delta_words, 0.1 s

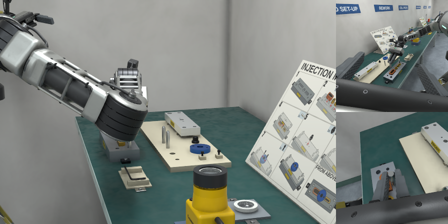R -121 367 1511, -9 57 81, 99 0 11, 14. L -411 153 1713, 75 7 -65, -63 35 -69, 110. Base. Camera 471, 0 24 97, 100 0 0

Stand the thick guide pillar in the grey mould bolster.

R left 38 down 3 away 34 ccw 5 close 14 L right 0 B500500500
